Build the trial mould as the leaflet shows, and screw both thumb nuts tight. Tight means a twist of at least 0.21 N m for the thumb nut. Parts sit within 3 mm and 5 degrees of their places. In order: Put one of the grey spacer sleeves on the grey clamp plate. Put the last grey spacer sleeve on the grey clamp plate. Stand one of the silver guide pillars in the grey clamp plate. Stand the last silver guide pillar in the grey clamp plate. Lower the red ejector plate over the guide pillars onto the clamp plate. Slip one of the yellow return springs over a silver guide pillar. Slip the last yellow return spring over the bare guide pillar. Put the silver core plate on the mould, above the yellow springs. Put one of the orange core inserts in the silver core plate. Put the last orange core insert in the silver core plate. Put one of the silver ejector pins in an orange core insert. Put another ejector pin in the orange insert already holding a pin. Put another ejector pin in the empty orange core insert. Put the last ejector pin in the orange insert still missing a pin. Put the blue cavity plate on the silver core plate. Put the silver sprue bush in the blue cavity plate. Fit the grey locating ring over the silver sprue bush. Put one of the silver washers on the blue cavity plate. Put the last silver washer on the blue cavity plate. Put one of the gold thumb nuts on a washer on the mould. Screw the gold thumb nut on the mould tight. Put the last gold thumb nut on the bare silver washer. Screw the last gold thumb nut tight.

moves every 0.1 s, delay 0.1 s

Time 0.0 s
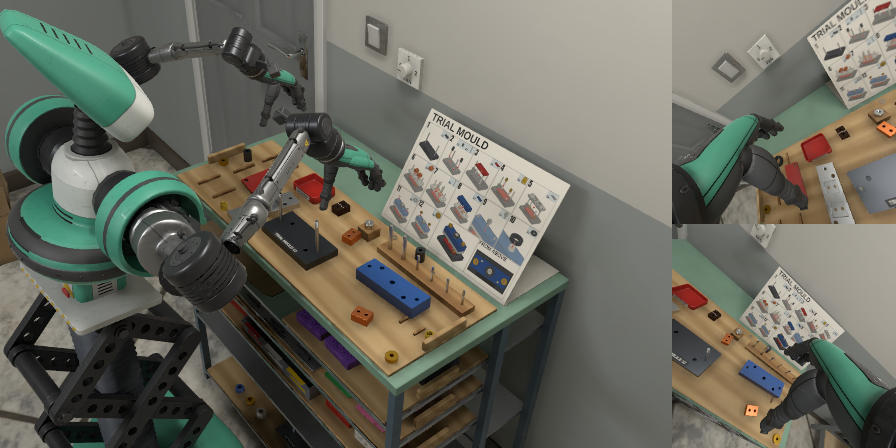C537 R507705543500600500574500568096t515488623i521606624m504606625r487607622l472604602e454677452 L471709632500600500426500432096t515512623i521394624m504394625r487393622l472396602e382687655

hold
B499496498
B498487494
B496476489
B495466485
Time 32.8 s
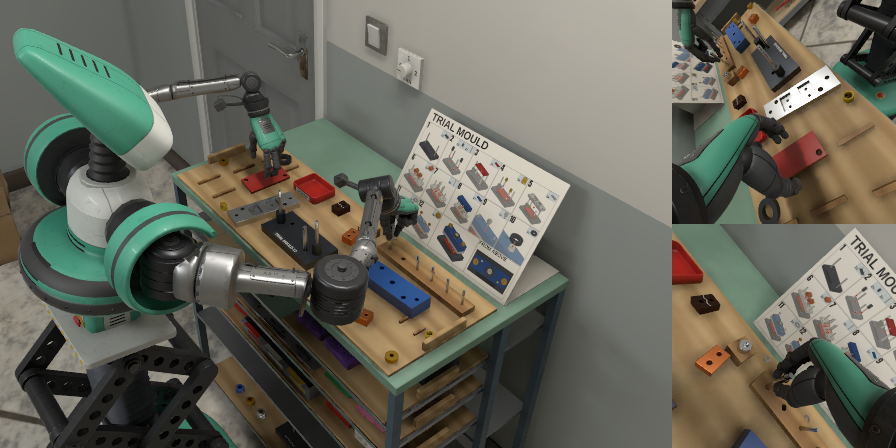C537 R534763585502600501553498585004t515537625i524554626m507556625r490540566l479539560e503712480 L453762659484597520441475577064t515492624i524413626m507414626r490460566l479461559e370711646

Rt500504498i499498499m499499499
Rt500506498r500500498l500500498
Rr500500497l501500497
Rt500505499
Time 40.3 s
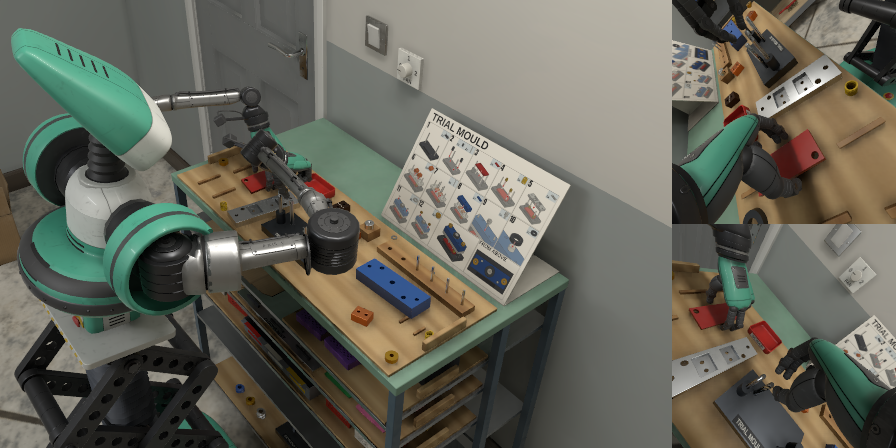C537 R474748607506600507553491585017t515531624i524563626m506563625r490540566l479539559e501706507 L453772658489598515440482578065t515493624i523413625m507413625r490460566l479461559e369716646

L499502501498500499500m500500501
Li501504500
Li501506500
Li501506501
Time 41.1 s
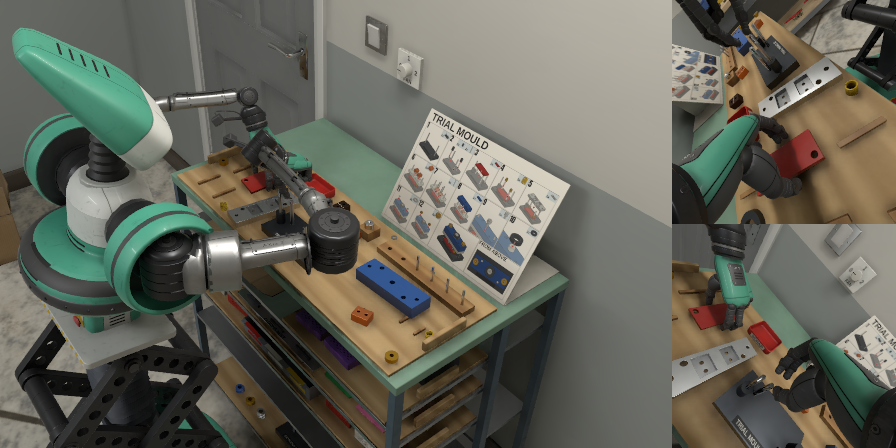C537 R474748607506600507553491585017t515531624i524563626m506563625r490540566l479539559e501706507 L453773659493599512440486578062t515492624i524415625m507414625r490460566l479461559e368717646

L497502499504500495500t500495500i500505500m500505500
L498502500t500496500i500505500m500505500
L499502501501500500500t500496500i500505500m500505500
Lt500501500i500505500m499500500
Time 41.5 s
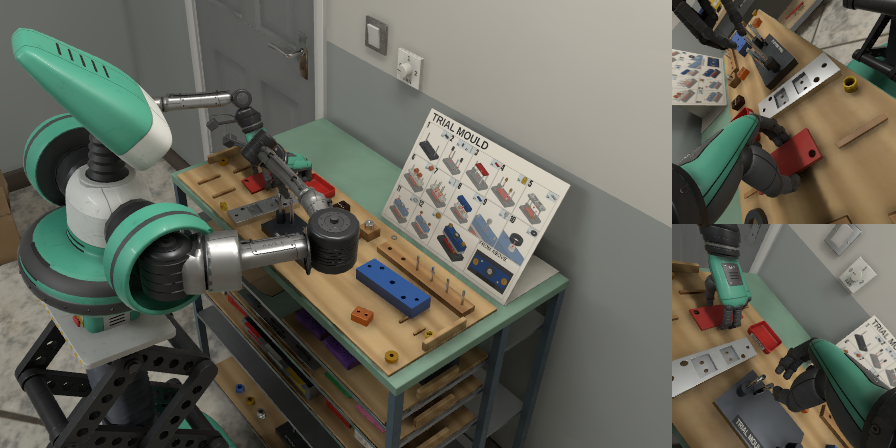C537 R474748607506600507553491585017t515531624i524563626m506563625r490540566l479539559e501706507 L453773658499599516439487578053t515487624i524418625m507420625r490460566l479461559e364717646

L499502501500500501500i500505500
L500503502497500503500i500505500m500499500
L500503502494500506500t500498500i500501500m500501500
Lt501493500i500502500m500503500r500499499l500500499
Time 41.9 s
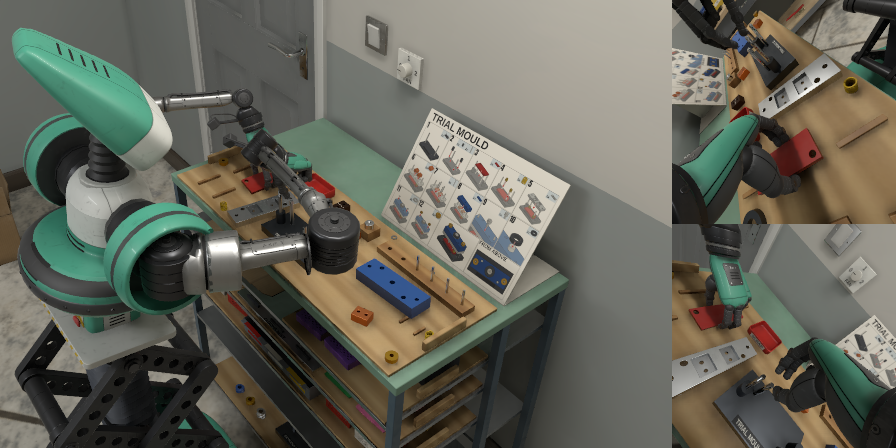C537 R474748607506600507553491585017t515531624i524563626m506563625r490540566l479539559e501706507 L453773658497599513439488578053t515488624i524421625m506420625r490460566l479461559e365717646

Lt501489499i499504500m500505499r500500497l500500497
Lt501488499i499506500m500506499l501500497
Lt501488499i499507500m500507499r500500497
L499501501500500500500i500508499r500500497l501499497
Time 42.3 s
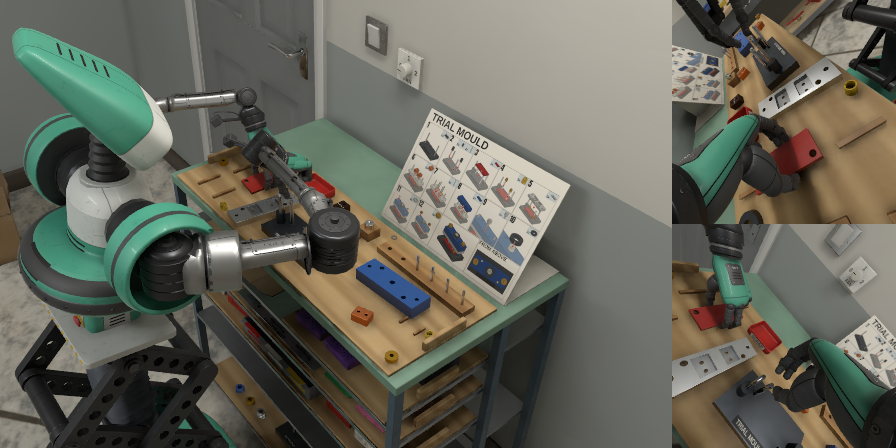C537 R474748607506600507553491585017t515531624i524563626m506563625r490540566l479539559e501706507 L453773658494599510439488579050t515486624i523421625m506421625r490460563l479461557e367717646

L498500503496500498500
L497498504493500495500i500507499r500500497
L496497505492500493500r500500497l500500498
L495498505491500493500
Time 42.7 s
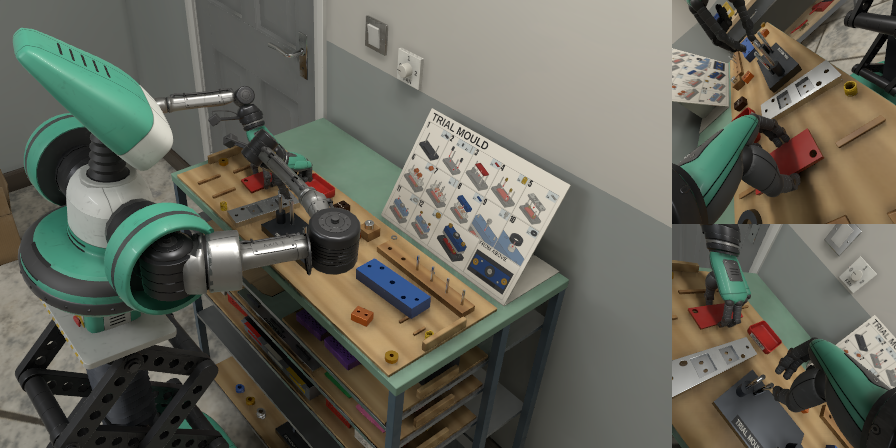C537 R474748607505600507553491585017t515531624i524563626m506563625r490540566l479539559e501706507 L453773659498600504439496579050t515486625i524422625m506421625r490460560l479460554e367718646

L495499506491500493500e497502500
L496501505492500494500t501489499m500507499r500499498l500499498
L497501504495500496500t501490498
hold
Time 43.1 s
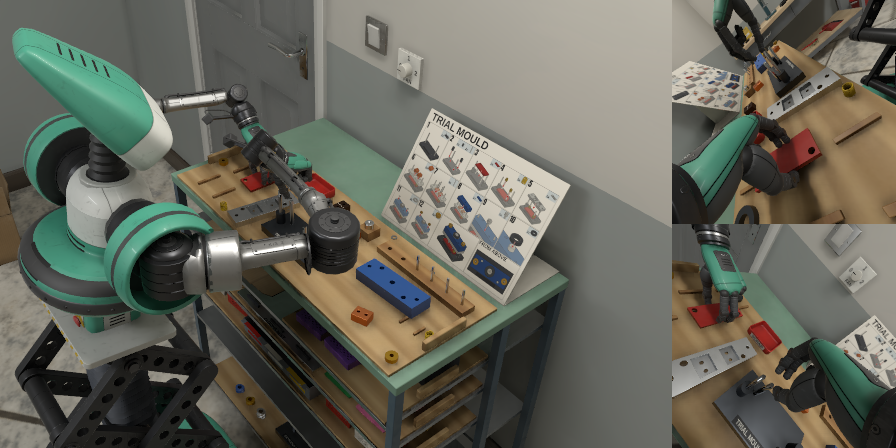C537 R474748607506600507553491585017t515531624i524563626m506563625r490540566l479539559e501706507 L451772661508599492439511579044t515482624i524424625m506422626r490460558l479460552e365719645

Lr499499499l500499499
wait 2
L499501501r500498499
L498501502
L497501503
